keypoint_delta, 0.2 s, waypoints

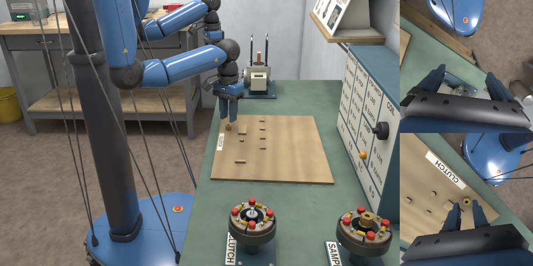R 69 532 1073, 0 100 0, -72 0 69, 29. L 31 439 1409, 0 100 0, -30 0 95, 94. Base. Camera 593, -2 48 88, 100 5 0

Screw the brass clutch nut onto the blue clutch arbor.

R500502500501501501501500501 L500500500 B500500500
